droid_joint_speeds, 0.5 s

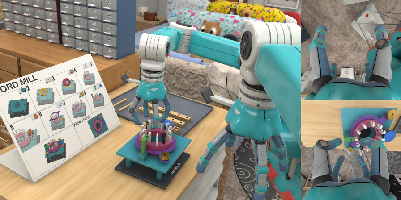R joints 84 60 -61 112 -82 98 60, 427 -203 928, 0 0 -100, -98 -19 0, 58, tips 0 -36 123, 35 0 123, 0 35 123, -35 0 123. L joints 107 62 -59 126 -57 98 2, 304 160 1045, 0 0 -100, 0 -100 0, 126, tips 0 73 123, 73 0 123, 0 -73 123, -73 0 123. Torso joints 339. Base. Camera 520 581 1380, -10 -89 -44, -99 9 5

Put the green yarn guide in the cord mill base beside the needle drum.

[0.14, 0.07, 0.12, 0.05, 0.21, 0.14, 0.07, 0.21, 0.000, -0.019, 0.000, 0.020, 0.000, 0.000, 0.000, 0.019, 0.001, -0.019, 0.000, 0.000, 0.00, 0.00, 0.00, 0.00, 0.00, 0.00, 0.00, 0.00, 0.000, 0.000, 0.000, 0.000, 0.000, 0.000, 0.000, 0.000, 0.000, 0.000, 0.000, 0.000, 0.000, 0.000, 0.000, 0.000]
